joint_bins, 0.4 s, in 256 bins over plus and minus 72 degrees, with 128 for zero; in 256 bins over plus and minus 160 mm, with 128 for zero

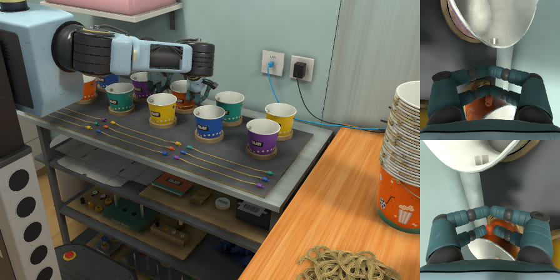R joints 77 33 -98 74 -119 48 57, 652 -164 71, 50 9 -86, -87 7 -50, 0, tips 19 -7 108, 19 7 108, -19 12 109, -19 -12 109. L joints 74 2 -94 56 -134 68 68, 641 11 80, 53 12 -84, 85 0 53, 0, tips 19 3 110, 19 -7 111, -19 -6 110, -19 6 109. Torso joints 647. Base. Camera -575 -930 707, 75 44 -50, 52 -86 1

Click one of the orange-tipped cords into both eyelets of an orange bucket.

128 127 128 128 127 129 130 0 128 128 128 128 128 128 128 128 128 128 128 128 128 125 128 124 128 128 128 0 128 127 127 128 130 126 128 130 126 128 127 126 128 128 128 128
